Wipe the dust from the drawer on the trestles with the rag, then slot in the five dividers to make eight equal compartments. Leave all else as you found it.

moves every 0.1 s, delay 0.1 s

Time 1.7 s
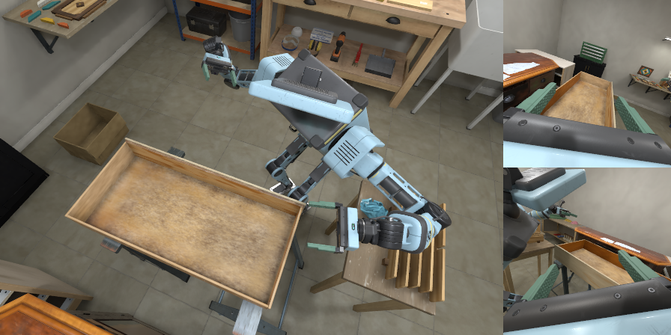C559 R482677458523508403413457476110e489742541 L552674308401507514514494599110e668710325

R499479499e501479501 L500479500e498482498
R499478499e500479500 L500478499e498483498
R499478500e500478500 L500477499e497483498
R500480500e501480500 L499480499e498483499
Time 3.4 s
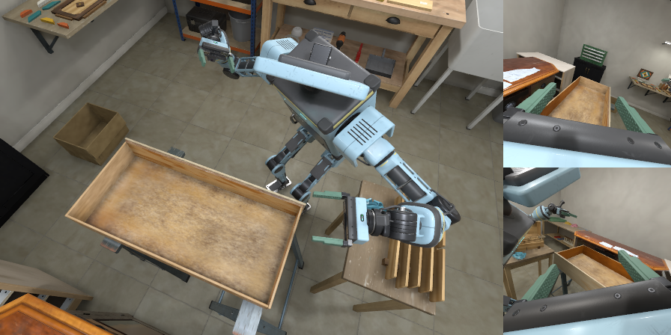C559 R479663458523507403413457476110e488727541 L551660309401507513513493599110e665698325

B505488507
R499500501 B506486508
B507483510
B507481512
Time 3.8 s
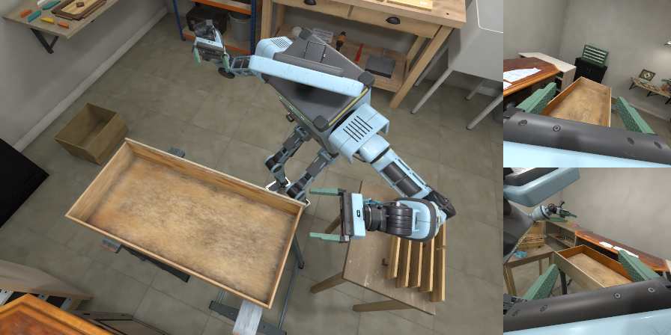C559 R474663459526508404414457473110e480727542 L550660311401507511510493599110e663698331

B508479512
B509477513
B510475514
B511474516
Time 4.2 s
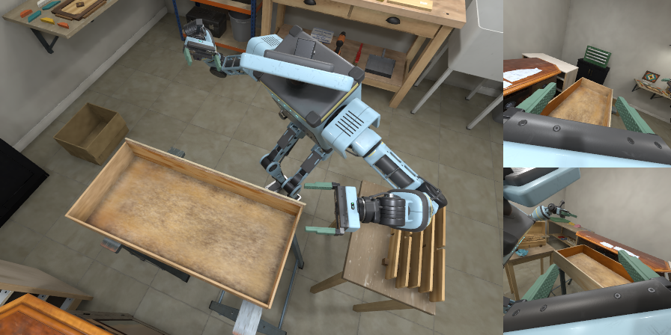C559 R464663460530507405415457470110e468727543 L546660315400507507506493600110e659698340

B512472517
B512470518
B513469518
B513467519
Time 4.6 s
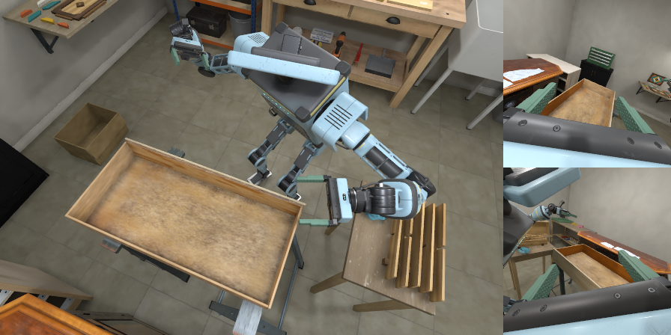C559 R452663460535507407416457465110e451727544 L542660321400507501501493600110e653698351

B514466520
B514465521
B515464521
B515463521
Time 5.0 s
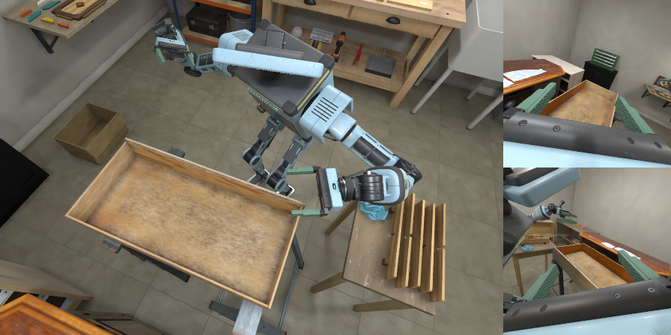C559 R438663460541507409419457460110e431727543 L536660326400507495494493600110e645698364

B516462522
B516462523
B516461523
B516461523
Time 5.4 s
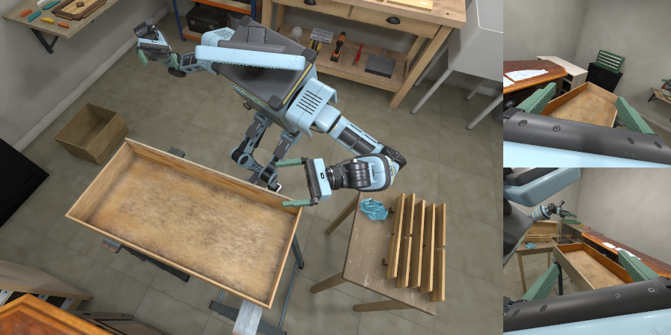C559 R422663459547507412422457455110e410727542 L529660332401507488487493599110e635698377

B516461523
B516461523
B517461523
B517461523
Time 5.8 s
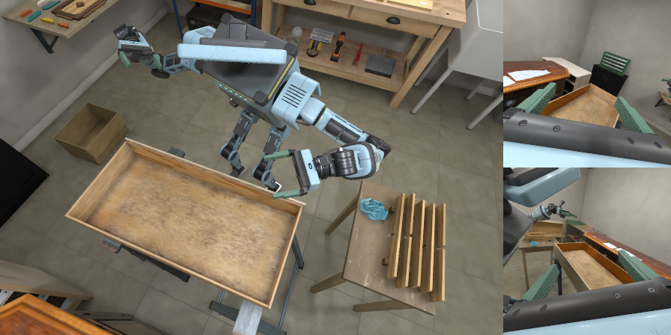C559 R406663457553507416425457449110e388727538 L522660338402507481480493598110e625698390

B516461523
B516461523
B515463522
B515463522
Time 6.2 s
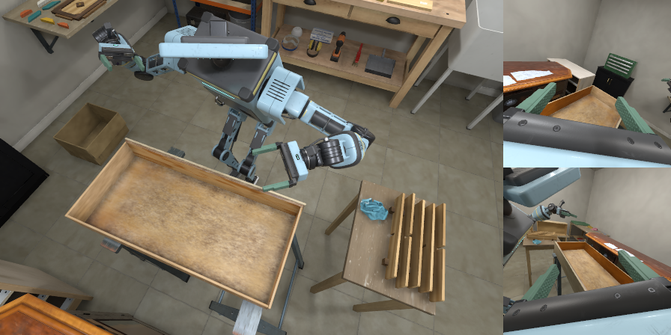C559 R390663454559507420429457444110e367727533 L514660343404507474474493596110e613698402

B515464521
B514466520
B514467520
B513468519
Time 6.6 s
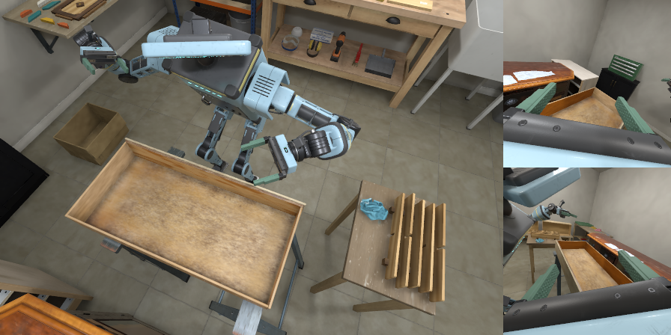C559 R376663449564507423433457440110e348727528 L507660347406507468468493594110e602698412

B512469518
B512471517
B511472516
B510474515
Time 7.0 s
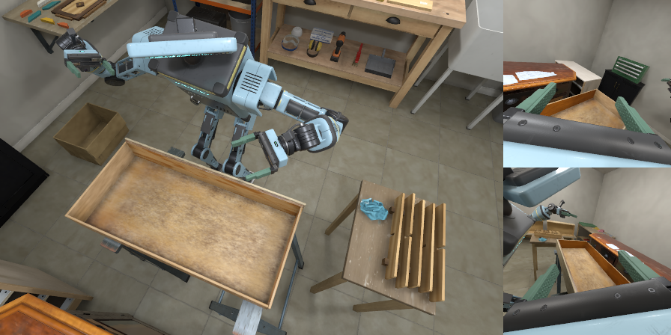C559 R365663445568507427436457436110e332727522 L501660350407507463463493592110e592698420

B510476514
B509478513
B508480512
B507482511
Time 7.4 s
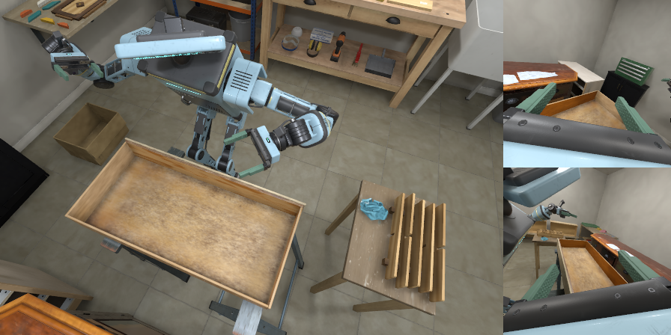C559 R356663442571507430439457434110e321727517 L496660352409507459459493591110e585698426

B507484509
B506487508
B504489507
B503491505
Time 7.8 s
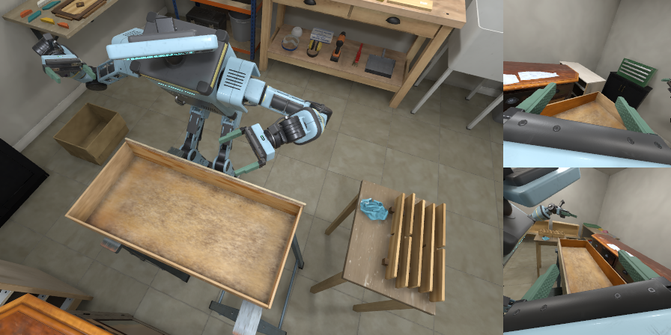C559 R351663439573507432440458432110e313727514 L493660353410508457457493590110e580698430

B503493504
B502496503
hold
hold
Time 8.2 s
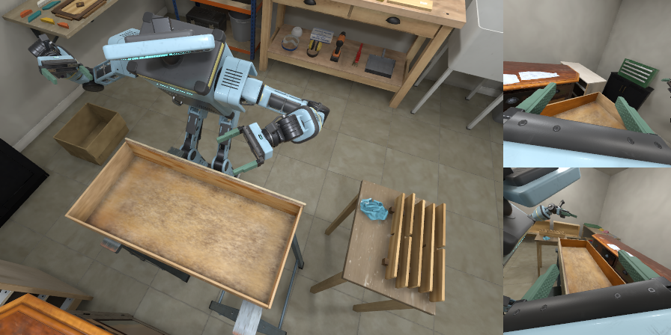C559 R349663438573507432441457431110e311727512 L492660354410508456456493589110e578698431

hold
hold
hold
L520511504502497497465
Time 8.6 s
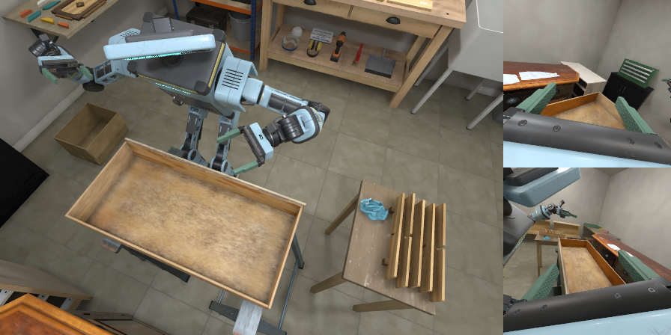C559 R350663439573507432441457431110e311727512 L493660354410507456456493589110e578698431

L541521508505493494500
L549525509506491493500
L547525509506492492500
L547526507506492492500
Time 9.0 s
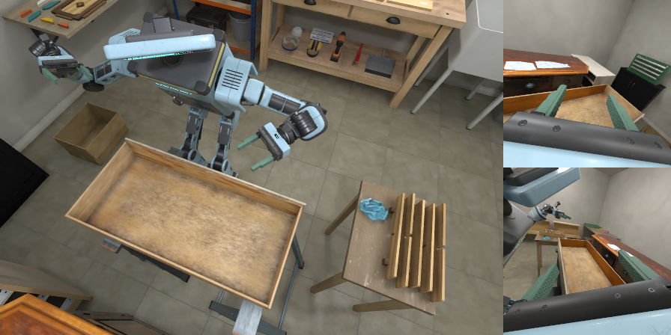C559 R350663439573507432441457431110e311727512 L512670358417520448445491583075e578709441

L548526506505491493500e499514524
L548525505505490493500
L548525504505489493500
L548525502504488494500
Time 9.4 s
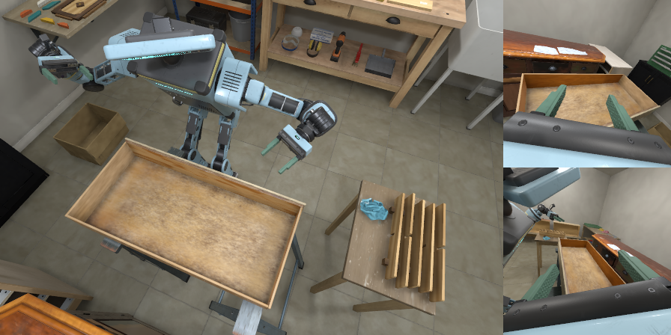C559 R350663439573507432441457431110e311727512 L533681360429532438432492573075e577715451

L548526501504488495500
L548526500504488495500
L548525499504488495500
L549525498503487495500
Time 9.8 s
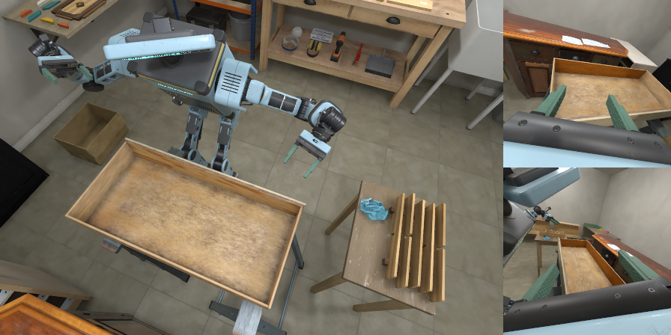C559 R350663439573507432441457431110e311727512 L555692360444541428420493559075e576718458

L549525497503486496500
L550525495504486496500e500499512
L549525495504486497500
L549525495503486497500
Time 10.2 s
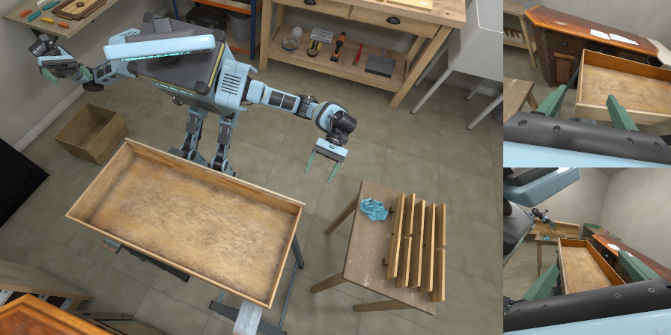C559 R350663439573507432441457431110e311727512 L577704359462548421409496541075e576719463

L549525495503486497500
L549525494503485498500
L548525495503485499500
L548526496503485498500
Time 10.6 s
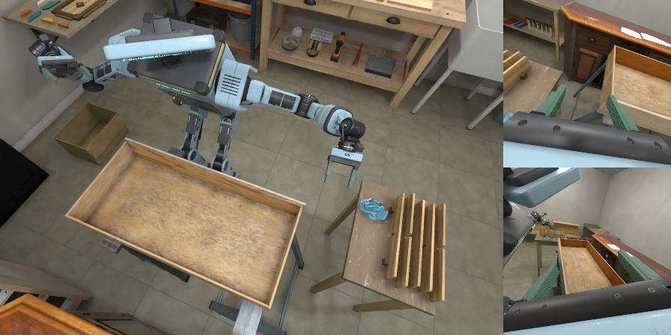C559 R350663439573507432441457431110e311727512 L598715357481553417402497520075e576719463

L548527496503484498500
L549527496503483499500
L548527497504484500500
L548527498504484500500
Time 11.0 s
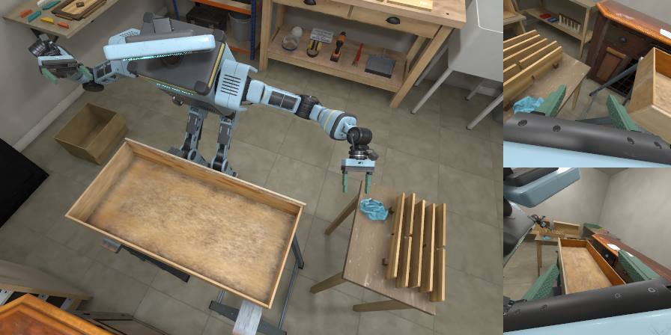C559 R350663439573507432441457431110e311727512 L620727355502557418400498496075e577717461

L548527497503483499500
L545526497503484499500
L540523498503486500500
L526515499502490500500
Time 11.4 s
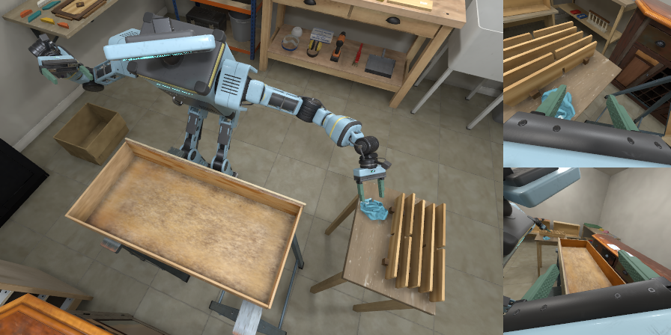C559 R350663439573507432441457431110e311727512 L639739355520561424404500474075e578714454

L512506499
L503501499
hold
hold
hold
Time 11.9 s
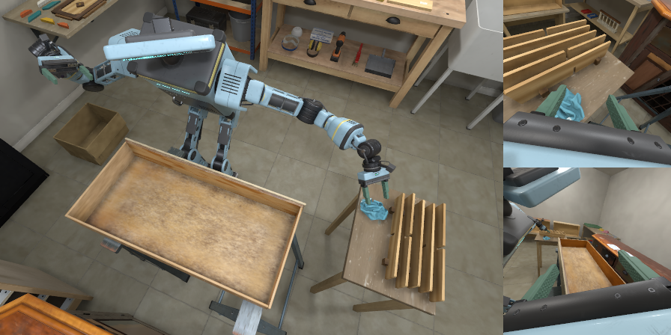C559 R350663439573507432441457431110e311727512 L642740355524562425405500470075e578714452

L507516499504495502500
L514533498508491504500
L517540498509490504500
L516539499509490504500
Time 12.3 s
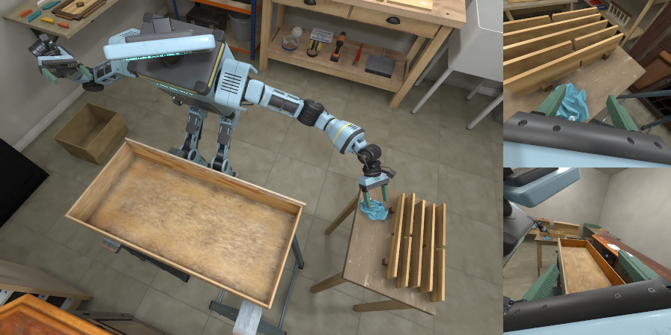C559 R350663439573507432441457431110e311727512 L647752354528569434408499460075e578712445

L511534500507492502500
L505529501
L502524501501499500500
L501517500
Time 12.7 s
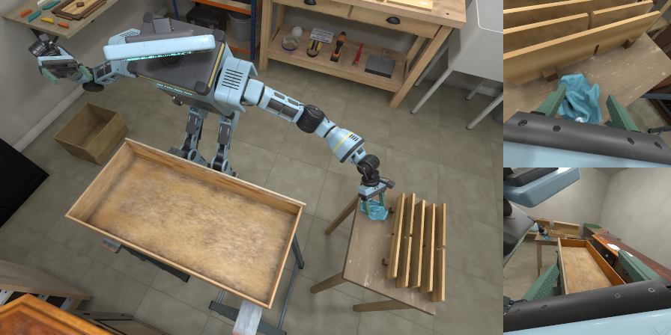C559 R350663439573507432441457431110e311727512 L650765354531574440411500453075e576712437

L500508499
hold
hold
L500500500500500500460
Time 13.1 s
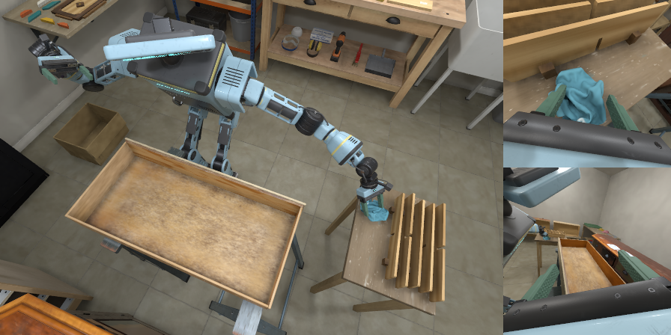C559 R350663439573507432441457431110e311727512 L650768354531574441411500454075e576713436

L500500500500500500460
L500500500500500500460
L500500500500500500490
L500500500500500500490
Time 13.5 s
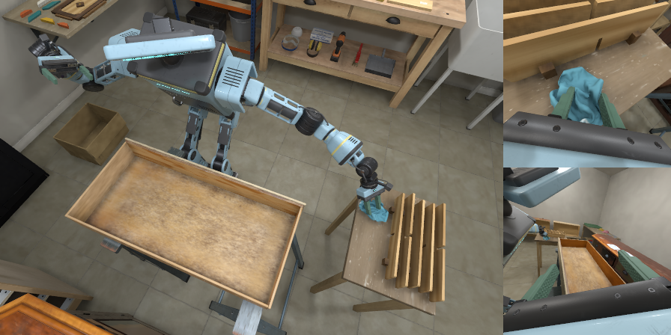C559 R350663439573507432441457431110e311727512 L650768354531574441411500454050e576713436

L500500500500500500490
L500500500500500500490
L500500500500500500490
L500500500500500500490
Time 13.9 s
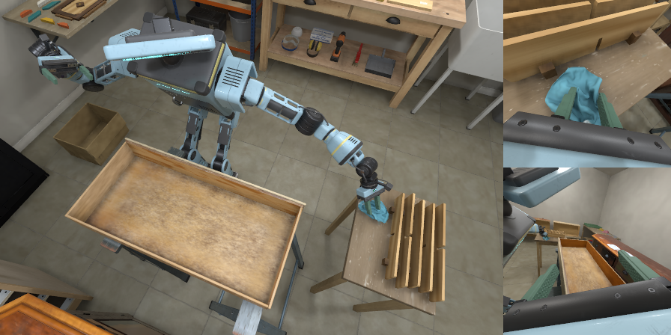C559 R350663439573507432441457431110e311727512 L650768354531574441411500454040e576713436

L500500500500500500490
L500500500500500500490
L500500500500500500490
L500500500500500500490
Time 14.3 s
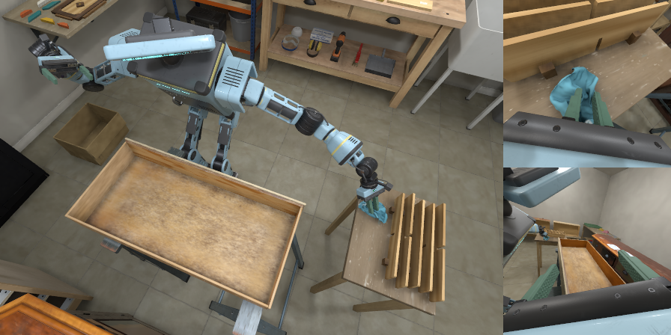C559 R350663439573507432441457431110e311727512 L650768354531574441411500454018e576713436

L500500500500500500491
L500500500500500500491
L500500500500500500491
hold
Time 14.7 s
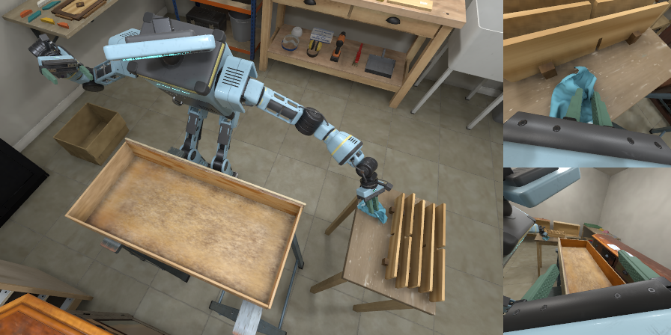C559 R350663439573507432441457431110e311727512 L650768354531574441411500454011e576713436

L500500500500500500494
hold
hold
hold
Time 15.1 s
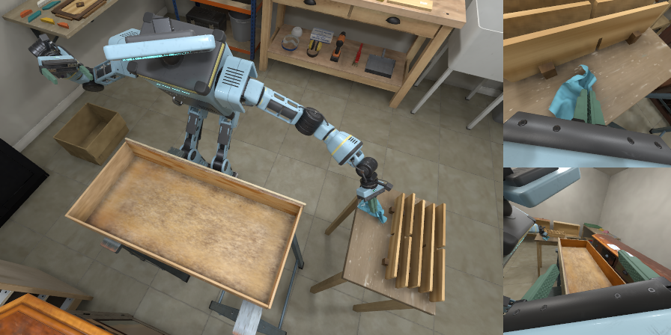C559 R350663439573507432441457431110e311727512 L650768354531574441411500454003e576713436

hold
hold
hold
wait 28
L500477500e504494508
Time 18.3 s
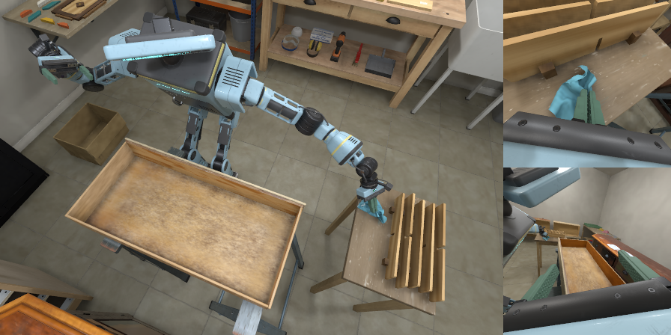C559 R350663439573507432441457431110e311727512 L650768354531574441411500454003e576713436

L499455500e508486516
L499446501e509482514
L499448501
L499447499
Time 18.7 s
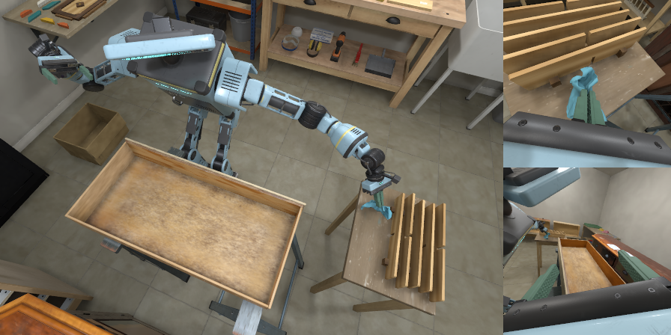C559 R350663439573507432441457431110e311727512 L650746354531574441411500454003e579706442

L497449498
L491450495500501500500
L484452491500503500500
L474460486501504499500
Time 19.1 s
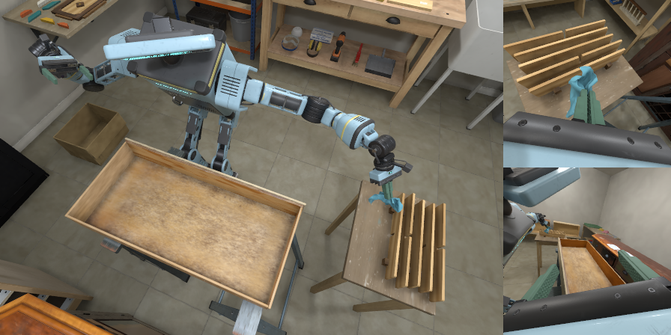C559 R350663439573507432441457431110e311727512 L646724352530574440410500455003e581699442

L465470480501505498500
L459483476500507498500
L456494474500507498500
L454501474500507498500
